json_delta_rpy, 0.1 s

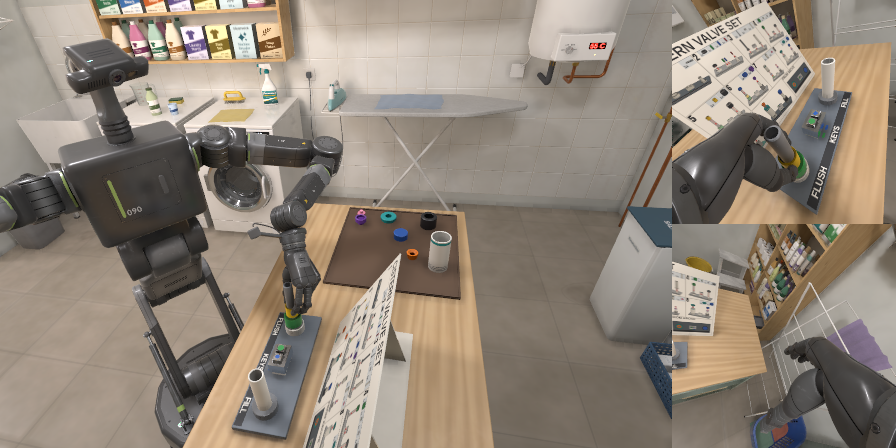R 544 -270 1318, 0 0 -100, 100 0 0, 96, tips 15 -12 123, 21 106 124, 4 106 125, -13 107 122, -28 104 102. L 448 186 953, 1 -33 -94, -100 0 -1, 29, tips 16 -24 124, 23 -69 125, 5 -67 125, -10 -43 56, -22 -41 51. Base. Camera 1071 -82 1654, -68 46 -57, 59 80 -6

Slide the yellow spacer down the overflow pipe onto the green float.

{"right": {"position": {"x": 0.1, "y": -0.4, "z": -0.1}}, "left": {"position": {"x": -2.9, "y": 18.6, "z": 4.0}, "rotation": {"roll": 0.0, "pitch": 0.0, "yaw": 1.8}, "grip": 0.42, "thumb": {"thumb_x": 0.0, "thumb_y": 6.2, "thumb_z": 0.0}, "index": {"index_x": -0.2, "index_y": -5.9, "index_z": 0.0}, "middle": {"middle_x": 0.0, "middle_y": -7.8, "middle_z": 0.0}, "ring": {"ring_x": 0.3, "ring_y": 0.5, "ring_z": 2.3}, "little": {"little_x": -0.4, "little_y": 1.0, "little_z": 3.1}}}
